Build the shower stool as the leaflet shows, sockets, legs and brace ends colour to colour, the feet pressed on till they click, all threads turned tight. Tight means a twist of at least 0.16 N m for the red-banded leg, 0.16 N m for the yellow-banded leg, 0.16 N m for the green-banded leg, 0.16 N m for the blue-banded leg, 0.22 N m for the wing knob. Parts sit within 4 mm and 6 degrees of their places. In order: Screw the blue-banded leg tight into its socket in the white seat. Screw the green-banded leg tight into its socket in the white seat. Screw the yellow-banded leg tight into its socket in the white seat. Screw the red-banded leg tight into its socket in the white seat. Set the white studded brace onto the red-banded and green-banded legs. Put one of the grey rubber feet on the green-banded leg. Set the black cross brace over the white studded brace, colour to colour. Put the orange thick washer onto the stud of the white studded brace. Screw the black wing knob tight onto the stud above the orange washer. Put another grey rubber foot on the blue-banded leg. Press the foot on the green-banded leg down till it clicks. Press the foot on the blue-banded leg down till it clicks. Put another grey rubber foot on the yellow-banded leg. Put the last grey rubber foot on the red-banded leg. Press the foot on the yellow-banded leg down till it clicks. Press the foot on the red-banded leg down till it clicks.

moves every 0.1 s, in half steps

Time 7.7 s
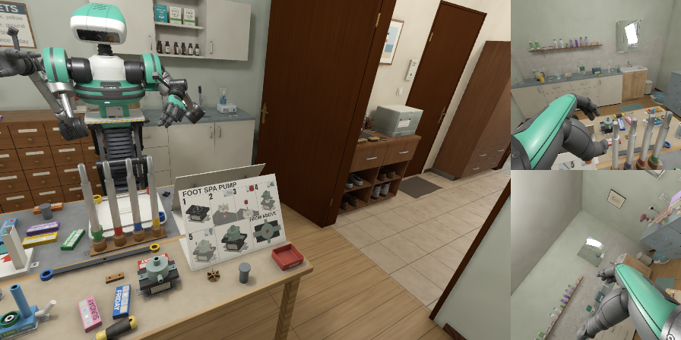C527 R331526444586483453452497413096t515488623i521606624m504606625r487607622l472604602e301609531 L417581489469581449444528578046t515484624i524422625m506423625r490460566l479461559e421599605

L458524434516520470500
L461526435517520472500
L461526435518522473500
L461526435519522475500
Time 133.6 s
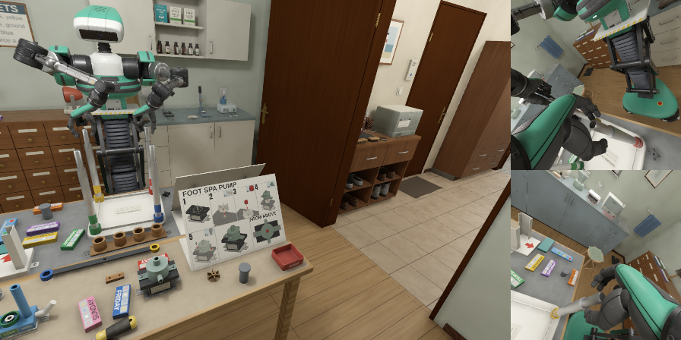C527 R326604509500600500404500472042t515518624i524575626m506575625r490540566l479539559e272534534 L382603537500600500597500477042t515482624i524425625m506425625r490459566l479461560e401554609

R501412502498496497500e492438517 L499418506492492498500
R507432503490486492500 L498446508482484495500
R509456503485478488500 L497476509473478496500
R514470503481472486500 L497492509470474499500
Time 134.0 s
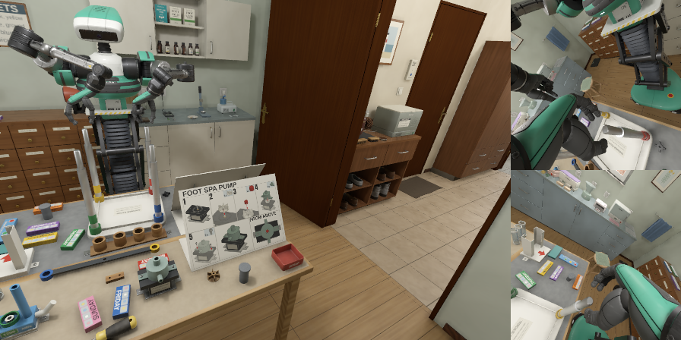C527 R328591509507599493408504462042t515518624i524575626m506575625r490540566l479539559e269523536 L382593538504599486599495490042t515482624i524425625m506424625r490459566l479461560e408548618

R517474503481470486500 L495498511471472500500
R519476504482468488500 L495498511474470501500
R520478501483466490500 L496498512475468502500
R523480502483466492500 L496498512476468504500
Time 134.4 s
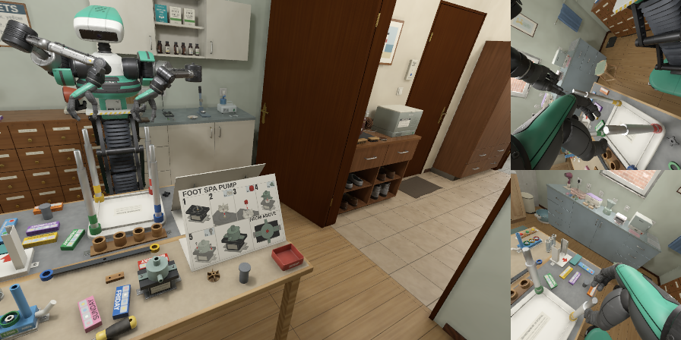C527 R332587509518597483420505441042t515518624i524575626m506575625r490540566l479539559e263518537 L381593539508595469599495513042t515482624i524425625m506424625r490459566l479461560e415549633

R526482502481466493500 L495498513477468506500e518502565
R527482501481468493500 L492500513480468509500e514500568
R527484501482468495500 L492502513479468512500
R527484501481466496500 L493504512479466512500
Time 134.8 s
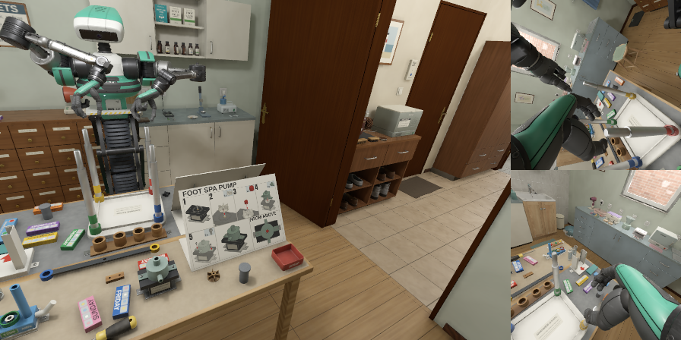C527 R338583509526593476436498423042t515518624i524575626m506575625r490540566l479539559e261516538 L380593541511590457593505535042t515482624i524425625m506424625r490459566l479461560e418550647

R530484501479466497500 L492506510482466512500
R530486501480466499500 L490508509483466514500
R532486500480468499500 L488510511484468516500
R529486500480468499500 L488514511485468517500
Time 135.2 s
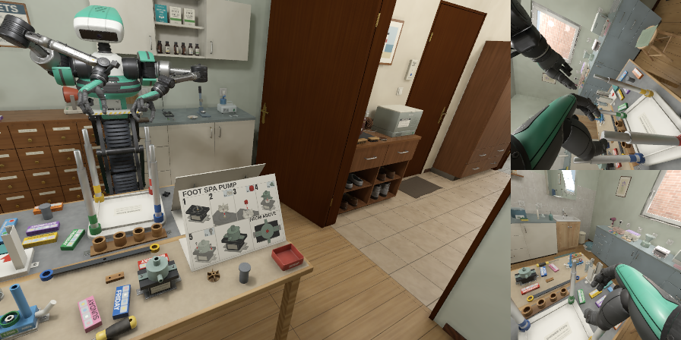C527 R345580509534589470456486411042t515518624i524575626m506575625r490540566l479539559e260514539 L378594543514585450581520555042t515482624i524425625m506424625r490459566l479461560e418552657

R529484500478468500500 L487516509486466519500
R529484500478468500500 L484520508487466521500
R527486501478470500500 L482524510490468521500
R523488502480476499500 L481526508491468523500
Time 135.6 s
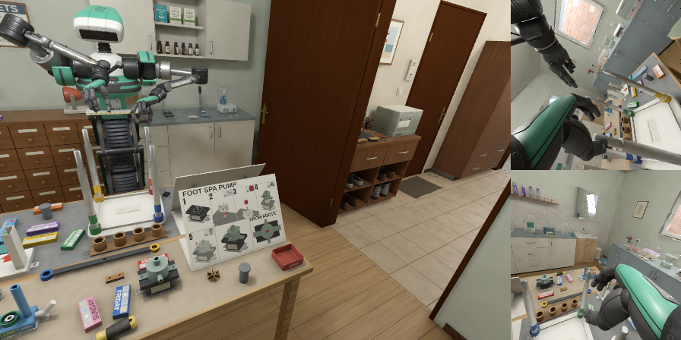C527 R351577509540584465476472407042t515518624i524575626m506575625r490540566l479539559e259513539 L375599545514583446563535570042t515482624i524425625m506424625r490459566l479461560e418554662

R517488500483480500500 L482528505491468523500
R510492500490488500500 L481530503491468523500
L479534502492466524500
L479538502492466524500
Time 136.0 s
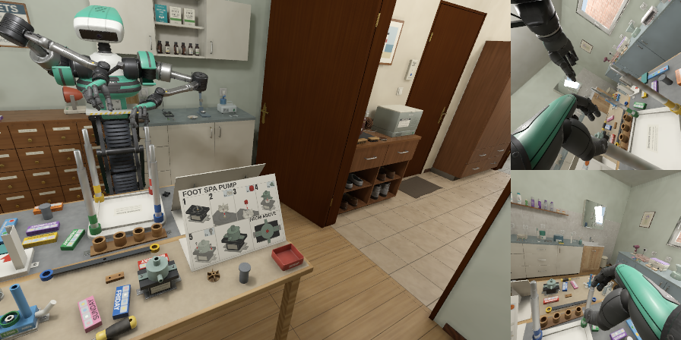C527 R353575509543582463483467407042t515518624i524575626m506575625r490540566l479539559e259513540 L370606546512583445538547580042t515482624i524425625m506424625r490459566l479461560e417564663

L478540500493468526500
L478542500493468526500
L476544500495468525500e484554484
L474546501496468527500e482554481
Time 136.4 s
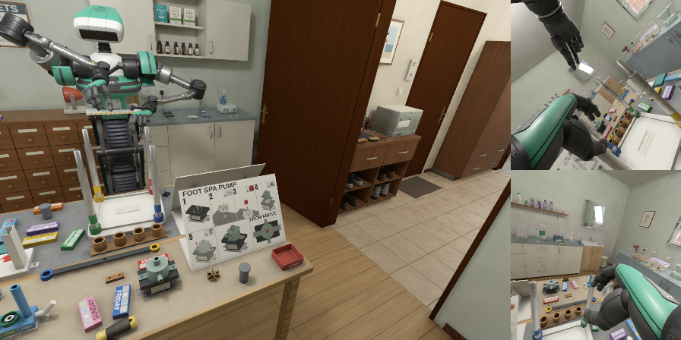C527 R353575509543582463483467407042t515518624i524575626m506575625r490540566l479539559e259513540 L366615546510583444510555583042t515482624i524425625m506424625r490459566l479461560e414576662

L474550501498468526500
L473554499498470526500
L473554499498470526500
L473556499501468526500
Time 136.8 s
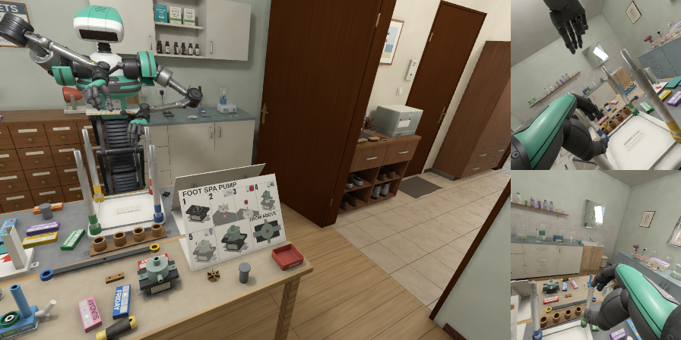C527 R353575509543582463483467407042t515518624i524575626m506575625r490540566l479539559e259513540 L360626546506583445482555581042t515482624i524425625m506424625r490459566l479461560e409589658

L473556499501468526500
L471556500500470524500e458556480
L471558500500470524500e456552481
R500500500 L471560500500468524500e450552483
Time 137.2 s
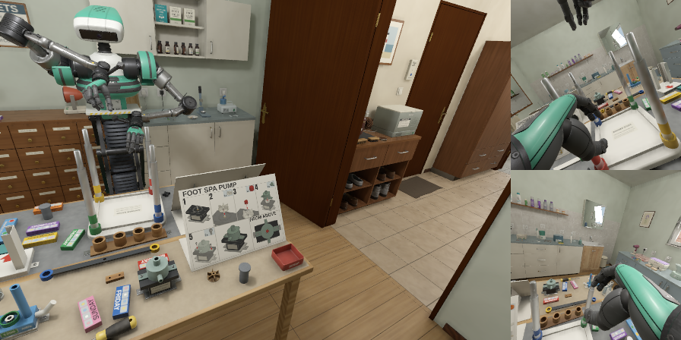C527 R353575509543582462483467407042t515518624i524575626m506575625r490540566l479539559e259513540 L354638546503584446455549574042t515482624i524425625m506424625r490459566l479461560e400600654

L471560500501468526500e447552485
L472558502501468526500e446548488
L473556503500468524500e446544491
L473552506498468523500e445540494
